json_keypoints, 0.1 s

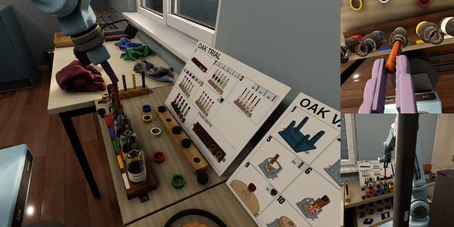R 507 7 267, 34 0 -94, 2 -100 1, 12. Base. Camera 460 -444 477, 33 73 -60, 91 -41 1
{"arm": {"points": [466.4, 6.7, 380.1, 507.0, 22.7, 267.2, 507.6, -9.0, 267.3]}, "base": [0.0, 0.0, 0.000]}

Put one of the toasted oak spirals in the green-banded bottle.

{"arm": {"points": [466.3, 6.7, 345.0, 507.1, 16.8, 232.2, 507.5, -3.2, 232.3]}, "base": [0.0, -0.2, 0.000]}
